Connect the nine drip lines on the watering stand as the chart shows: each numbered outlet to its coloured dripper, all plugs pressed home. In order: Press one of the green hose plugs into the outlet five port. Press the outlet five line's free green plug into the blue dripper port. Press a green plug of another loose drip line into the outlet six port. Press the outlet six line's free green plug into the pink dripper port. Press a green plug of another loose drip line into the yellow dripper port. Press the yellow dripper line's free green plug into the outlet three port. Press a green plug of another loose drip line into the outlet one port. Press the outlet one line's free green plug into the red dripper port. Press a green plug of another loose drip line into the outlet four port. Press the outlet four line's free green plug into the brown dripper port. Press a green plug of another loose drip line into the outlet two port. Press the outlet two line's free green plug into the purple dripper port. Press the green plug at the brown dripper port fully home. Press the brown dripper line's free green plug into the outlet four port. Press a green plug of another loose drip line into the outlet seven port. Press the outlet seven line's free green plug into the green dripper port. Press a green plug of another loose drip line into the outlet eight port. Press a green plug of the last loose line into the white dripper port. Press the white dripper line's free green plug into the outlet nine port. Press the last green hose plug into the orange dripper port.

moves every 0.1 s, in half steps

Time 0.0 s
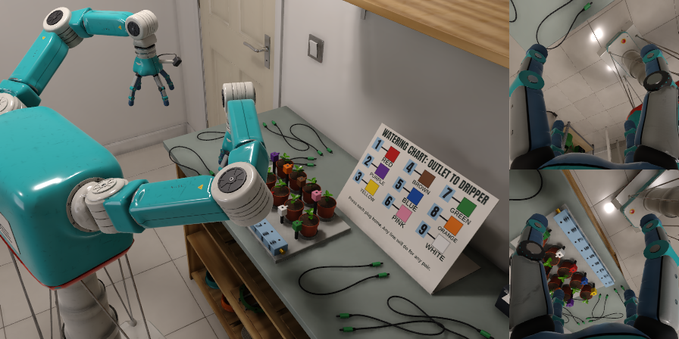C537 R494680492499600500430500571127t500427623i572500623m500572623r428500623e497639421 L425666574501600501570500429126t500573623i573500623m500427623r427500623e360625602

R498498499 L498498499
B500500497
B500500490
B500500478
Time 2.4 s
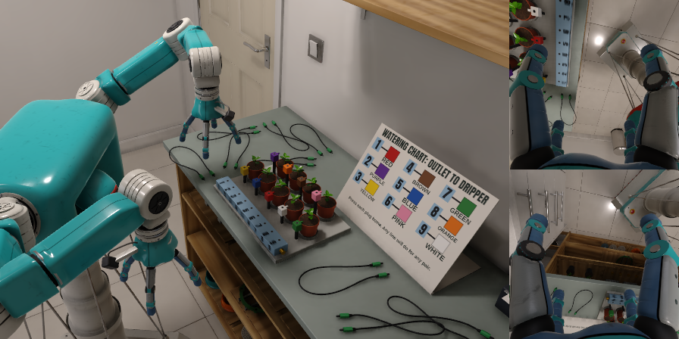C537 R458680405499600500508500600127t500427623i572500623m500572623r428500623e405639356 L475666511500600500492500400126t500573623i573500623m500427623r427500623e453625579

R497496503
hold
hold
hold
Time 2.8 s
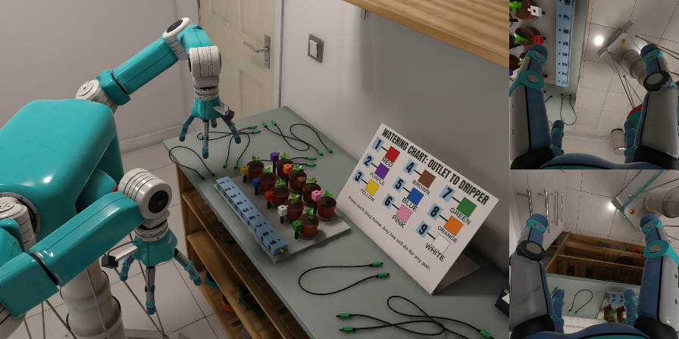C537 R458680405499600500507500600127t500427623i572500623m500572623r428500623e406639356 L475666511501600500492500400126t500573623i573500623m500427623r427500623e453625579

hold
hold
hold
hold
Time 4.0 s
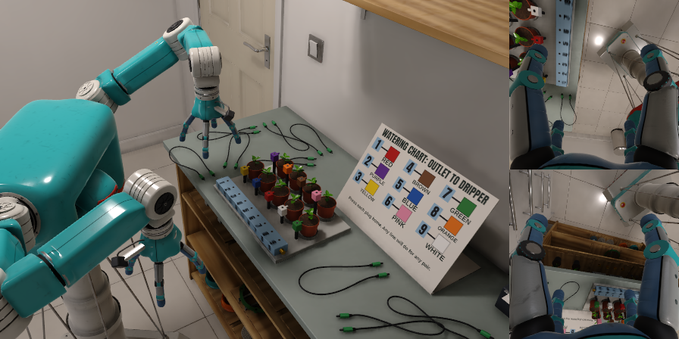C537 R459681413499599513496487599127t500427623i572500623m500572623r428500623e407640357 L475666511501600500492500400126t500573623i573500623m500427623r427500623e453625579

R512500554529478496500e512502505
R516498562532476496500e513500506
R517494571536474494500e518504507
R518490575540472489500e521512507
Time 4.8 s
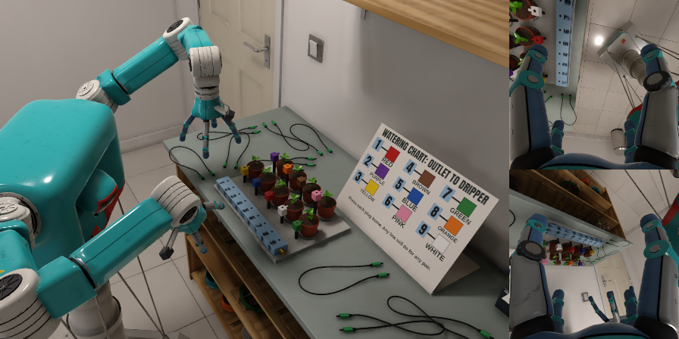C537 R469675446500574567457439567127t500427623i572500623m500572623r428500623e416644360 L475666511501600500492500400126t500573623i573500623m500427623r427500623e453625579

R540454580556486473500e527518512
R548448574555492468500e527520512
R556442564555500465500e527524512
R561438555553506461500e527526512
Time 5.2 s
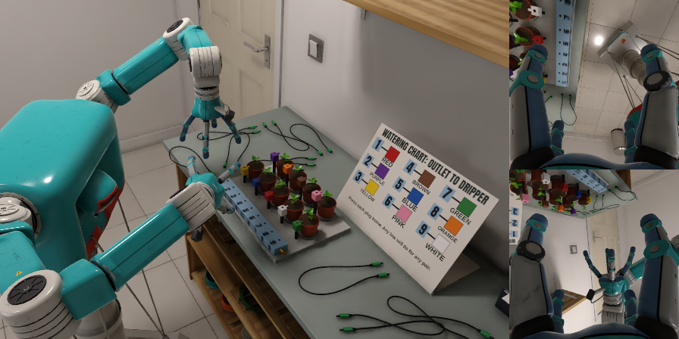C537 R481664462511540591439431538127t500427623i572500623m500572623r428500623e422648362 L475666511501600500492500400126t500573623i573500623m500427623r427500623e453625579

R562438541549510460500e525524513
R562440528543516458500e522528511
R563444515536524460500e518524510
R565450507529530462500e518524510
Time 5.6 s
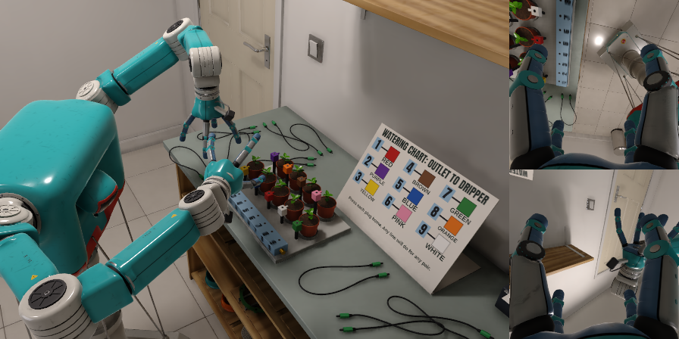C537 R496651467531507595424442529127t500427623i572500623m500572623r428500623e427653365 L475666511501600500492500400126t500573623i573500623m500427623r427500623e453625579

R565460497521534465500e516528508
R570470488516538469500e516530508
R572486479509542474500e517526511 Le500496500
R571500473499546479500
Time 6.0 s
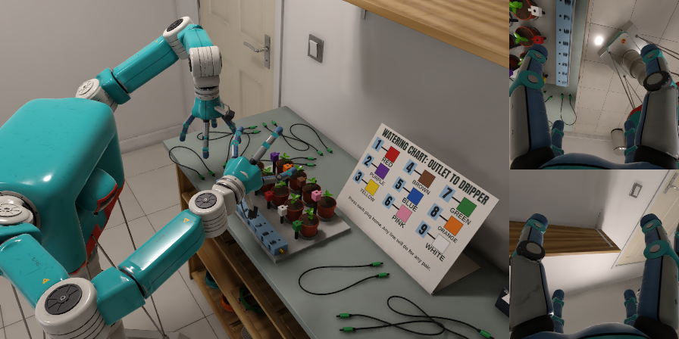C537 R512647464556490582424455547127t500427623i572500623m500572623r428500623e431658367 L475666511501600500492500400126t500573623i573500623m500427623r427500623e453624579

R570520469490546487500e515528510
R564530467482544493500e514528511 Le500504500
R558550465474542500500e512534510
R548562467468538504500e514530514
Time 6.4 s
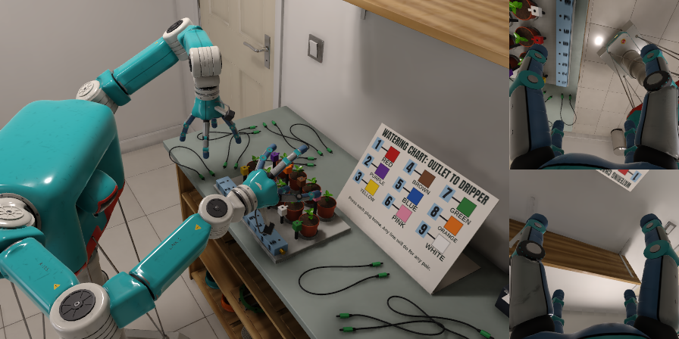C537 R526656456579498562441468574127t500427623i572500623m500572623r428500623e434665370 L475666511501600500492500400126t500573623i573500623m500427623r427500623e453625579

R538574469461530512500e513530513
R527580473458524517500e511526512
R518588476457516521500e513530516
R511572480455508523500e511522515
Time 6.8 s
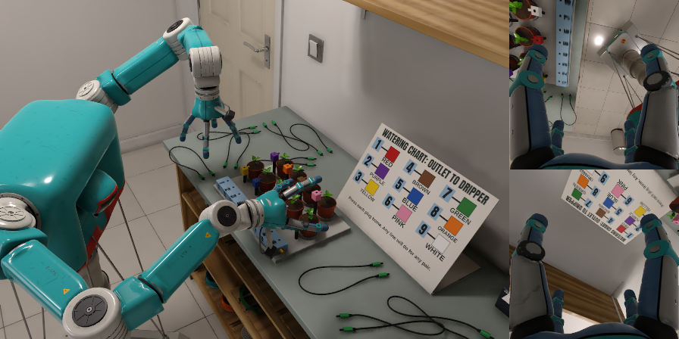C537 R532674450585526546456486589127t500427623i572500623m500572623r428500623e437671373 L475666511501600500492500400126t500573623i573500623m500427623r427500623e453625579

R502562481455502523500e515524520
R500550484458496520500e513522519
R499534486462490518500e515520523
R496526489465486518500e515518523
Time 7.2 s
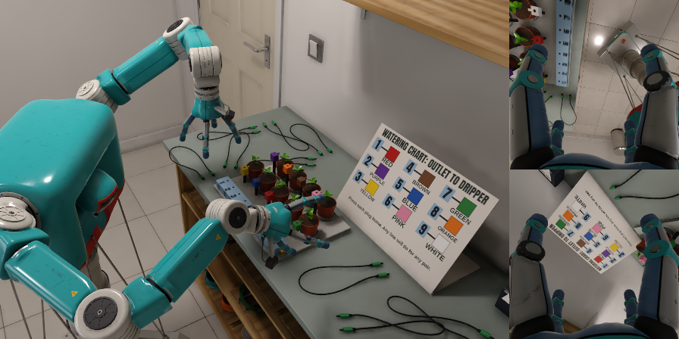C537 R532686446577551538453506588127t500427623i572500623m500572623r428500623e440675377 L475666511501600500492500400126t500573623i573500623m500427623r427500623e453624579

R495516491469482516500e513514521
R492510494474478515500e513512521
R490506497479474513500e512512520
R486504499481472513500e512512520
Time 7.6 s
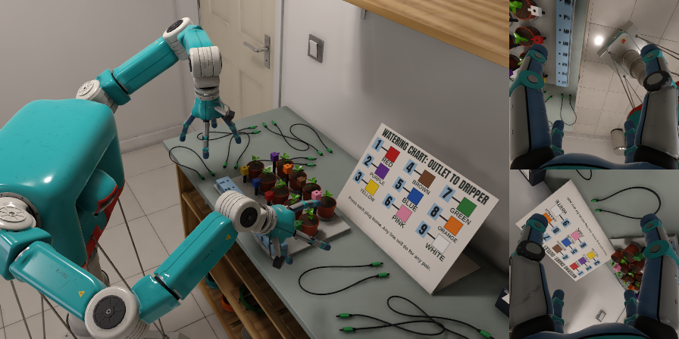C537 R530689446564566540437515576127t500427623i572500623m500572623r428500623e442678381 L475666511501600500492500400126t500573623i573500623m500427623r427500623e453625579

R483504502484470513500e509510518
R480504502488470511500e509510518
R479502503491470508500e509512518
R479502506494468508500e507510516
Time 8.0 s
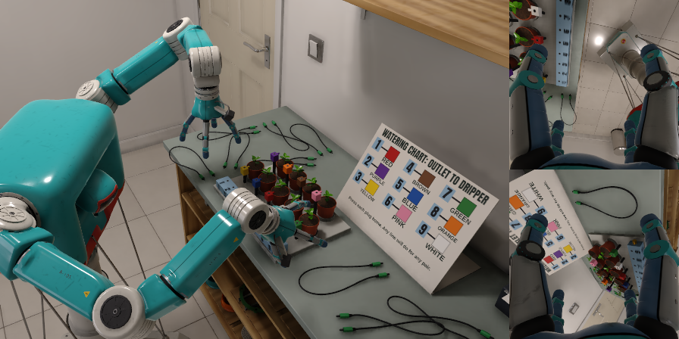C537 R525690446548574547420515558127t500427623i572500623m500572623r428500623e444680385 L475666511501600500492500400126t500573623i573500623m500427623r427500623e453624579

R479500506496470507500e509506515
R479496506498472506500e507506514
R481496505497476503500e505506512
R482496506499478502500e504506511
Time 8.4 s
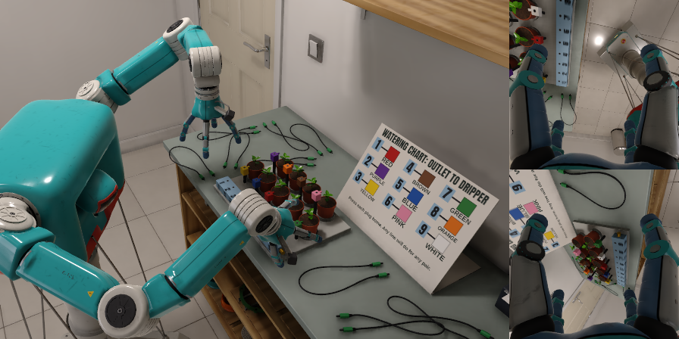C537 R521690448535577554409513541127t500427623i572500623m500572623r428500623e446682388 L475666511501600500492500400126t500573623i573500623m500427623r427500623e453625579

R485498506500482503500e502508510
R487498503500486503500
R490498502502488501500
R493496502
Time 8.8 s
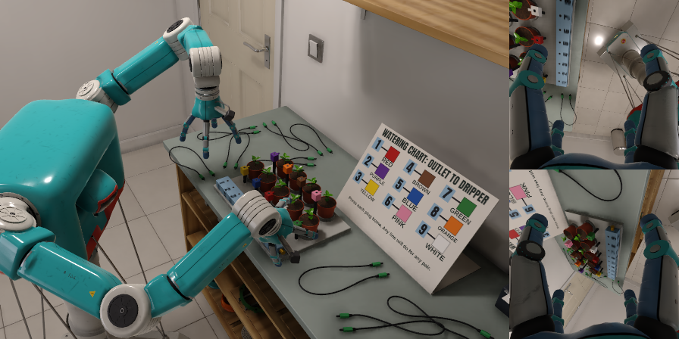C537 R519691448528577558406511531127t500427623i572500623m500572623r428500623e446683389 L475666511501600500492500400126t500573623i573500623m500427623r427500623e453625579

R494496501500498500500
R497496500
hold
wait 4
R497494500
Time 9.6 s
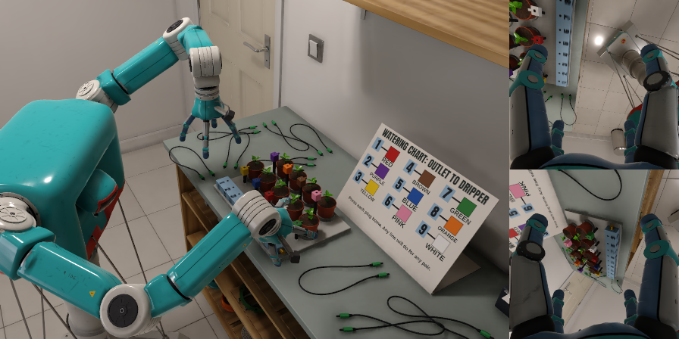C537 R519690449528577558405511531127t500427623i572500623m500572623r428500623e446683389 L475666511501600500492500400126t500573623i573500623m500427623r427500623e453625579

R494494501
hold
hold
hold
hold
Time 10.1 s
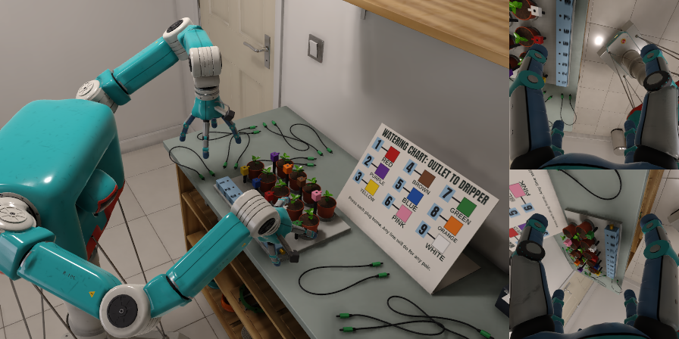C537 R518690449528577558405511531127t500427623i572500623m500572623r428500623e446683389 L475666511501600500492500400126t500573623i573500623m500427623r427500623e453625579

L495498496497500503500
L491502492495498506500
L486504486490498510500
L480506481486498514500
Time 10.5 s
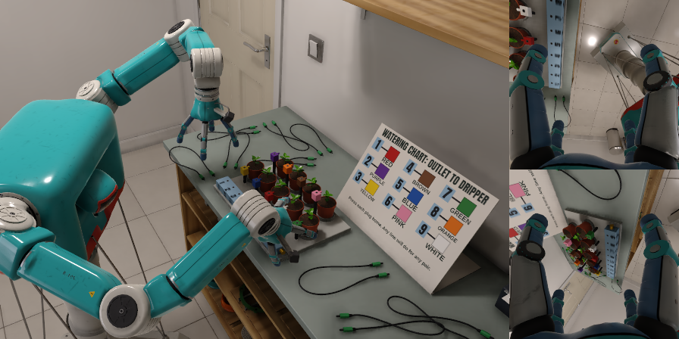C537 R518690449528577558406511531127t500427623i572500623m500572623r428500623e446683389 L473667509495600494493494400126t500573623i573500623m500427623r427500623e453626579

L476506475482496519500e505512507
L471504469477494522500e505514509
L468500463473492527500e507518511
L463496459470488533500e510524510
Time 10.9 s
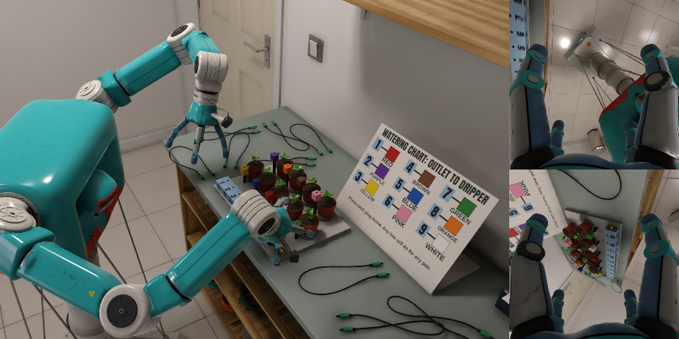C537 R518690449528577558406511531127t500427623i572500623m500572623r428500623e446683389 L466668501478595477501476403126t500573623i573500623m500427623r427500623e455629581

L463490457468486539500e511528512
L461482453464484543500e511532515
L467472452462480546500e510534516
L473460451461474553500e510538516
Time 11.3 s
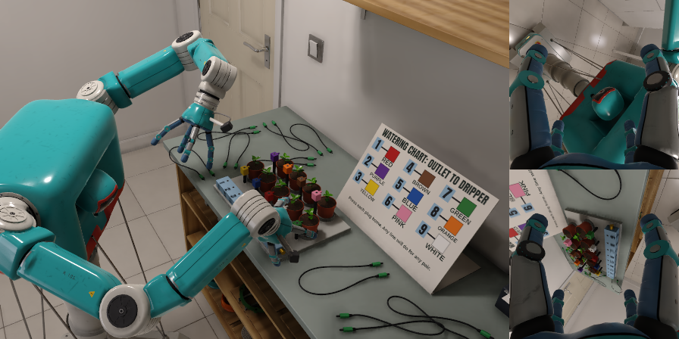C537 R518690449528577558405511531127t500427623i572500623m500572623r428500623e446683389 L459664490456574449525456414126t500573623i573500623m500427623r427500623e457635584

L481448453460472558500e510540516
L494438456461468563500e509544520
L511432462462464567500e509542518
L528428469464462572500e506546521
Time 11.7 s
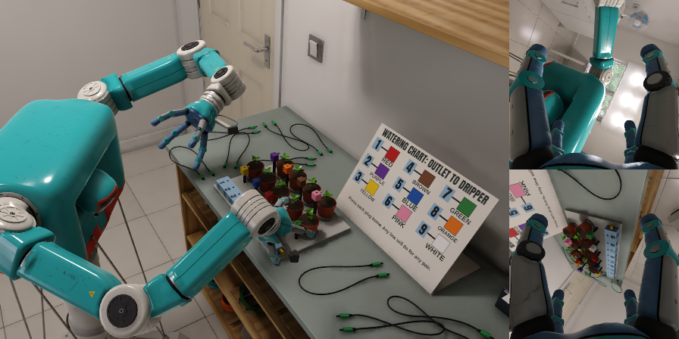C537 R518690449528577558406511531127t500427623i572500623m500572623r428500623e446683389 L459650481447531421566456439126t500573623i573500623m500427623r427500623e459644587

L548426477466460576500e504550524
L569430489469458581500e503548521
L587442502472456584500e500548526
L602458512475456586500e498548524
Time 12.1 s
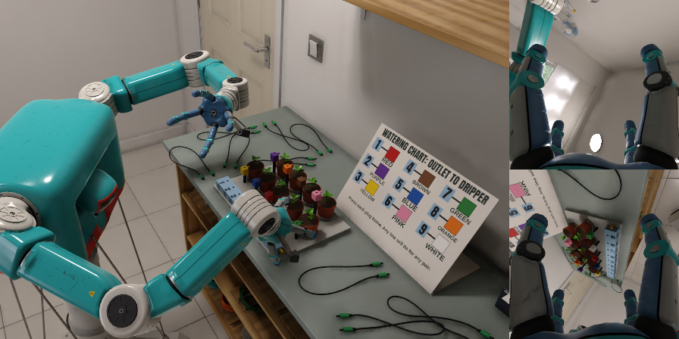C537 R518690449528577558406511531127t500427623i572500623m500572623r428500623e446683389 L476635479471485405596497471126t500573623i573500623m500427623r427500623e459653592

L613474521480458590500e497548523
Re500502500 L619496528484460591500e495544522
Re502502501 L618520536487460591500e492542522
L609544541492464592500e491540524
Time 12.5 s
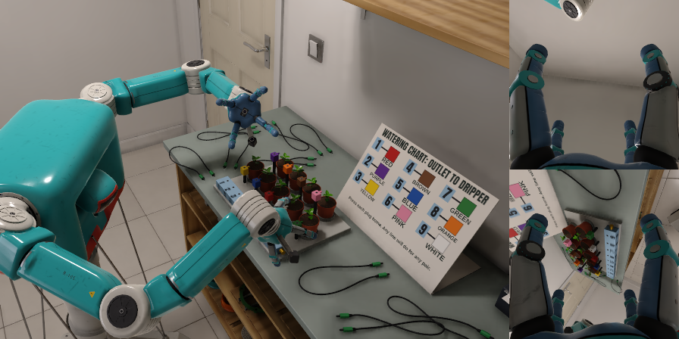C537 R518690449528577558405511531127t500427623i572500623m500572623r428500623e446683389 L503637485517470406582557496126t500573623i573500623m500427623r427500623e458662597

L593562541496468593500e492536519
L578584541502474592500
L558598540506480590500
L537610541507484592500e487532523
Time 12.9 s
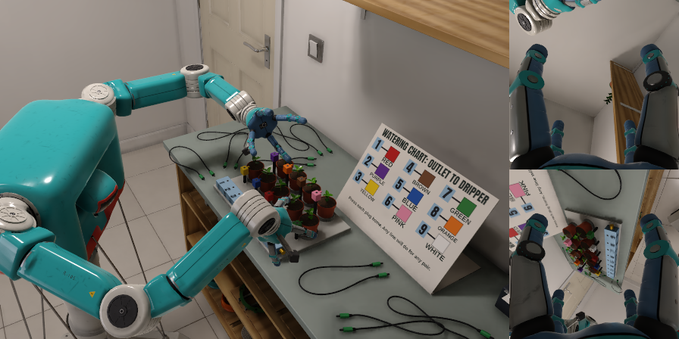C537 R518690449528577558405511531127t500427623i572500623m500572623r428500623e446683389 L519657494547494412527596508126t500573623i573500623m500427623r427500623e456668601

L514618540509488593500e486540520
L493622543509494593500e481534526
L478620555509496593500e477528531
L464620572509496596500e471534535
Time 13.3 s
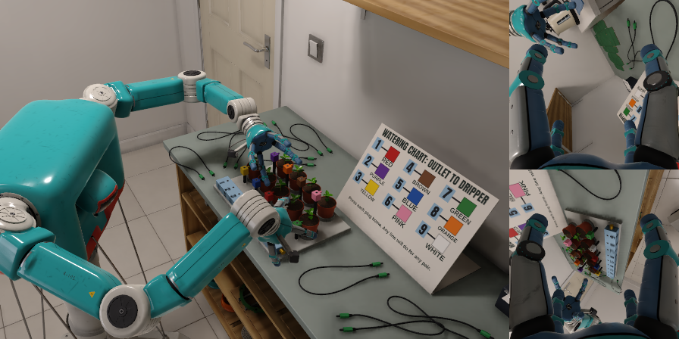C537 R518690449528577558405511531127t500427623i572500623m500572623r428500623e446683389 L517684505542533415458590514126t500573623i573500623m500427623r427500623e452675607

L458616595508492597500e461534543
L459606622508486594500e452530551
L461598647507480592500e443526557
L463586664506474583500e437520557
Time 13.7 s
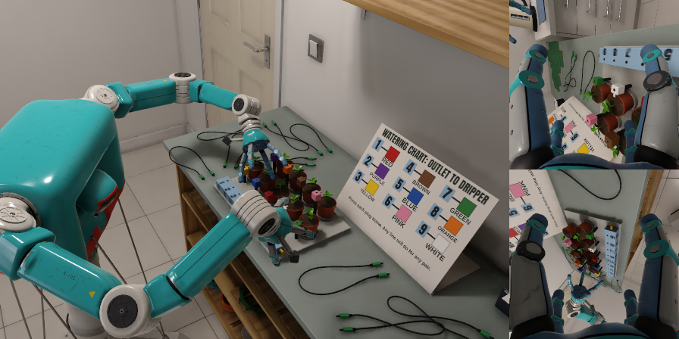C537 R518690449528577558405511531127t500427623i572500623m500572623r428500623e446683389 L508708533520558421409541508126t500573623i573500623m500427623r427500623e442682617

L462574668507470573500e433510556
L456560663508470566500e435502550
L455546652508470559500e439498543
L449534640508472553500e441494537
